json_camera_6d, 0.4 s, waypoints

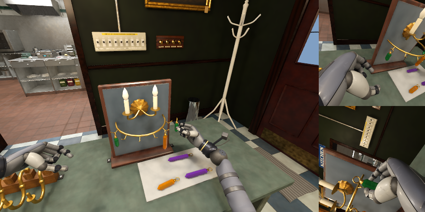R 90 99 656, -93 -35 -14, 3 -45 89, 9, tips 16 29 124, 15 62 126, 6 45 63, -11 43 56, -22 42 51. L -297 176 429, 74 49 47, 26 44 -86, 20, tips 15 -22 125, 15 -72 125, 6 -44 74, -10 -40 66, -21 -39 60. Base. Camera 592, 0 -89 -45
{"right": {"position": [0.090, 0.099, 0.656], "rotation": [0.374, -0.822, -0.430, 0.030, -0.453, 0.891], "gripper": 0.009, "thumb": [0.016, 0.029, 0.124], "index": [0.015, 0.062, 0.126], "middle": [0.006, 0.045, 0.063], "ring": [-0.011, 0.043, 0.056], "little": [-0.022, 0.042, 0.051]}, "left": {"position": [-0.297, 0.176, 0.429], "rotation": [0.622, -0.758, -0.198, 0.257, 0.436, -0.863], "gripper": 0.020, "thumb": [0.015, -0.022, 0.125], "index": [0.015, -0.072, 0.125], "middle": [0.006, -0.044, 0.074], "ring": [-0.010, -0.040, 0.066], "little": [-0.021, -0.039, 0.060]}, "base": [0.000, 0.000, 0.000]}

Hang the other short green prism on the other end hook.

{"right": {"position": [0.086, 0.100, 0.656], "rotation": [0.375, -0.821, -0.430, 0.032, -0.453, 0.891], "gripper": 0.000, "thumb": [0.017, 0.036, 0.123], "index": [0.016, 0.054, 0.123], "middle": [0.006, 0.045, 0.063], "ring": [-0.011, 0.043, 0.057], "little": [-0.022, 0.042, 0.051]}, "left": {"position": [-0.296, 0.176, 0.429], "rotation": [0.622, -0.758, -0.198, 0.257, 0.436, -0.863], "gripper": 0.020, "thumb": [0.015, -0.022, 0.125], "index": [0.015, -0.071, 0.125], "middle": [0.006, -0.044, 0.074], "ring": [-0.010, -0.040, 0.066], "little": [-0.021, -0.039, 0.060]}, "base": [0.000, 0.000, 0.000]}
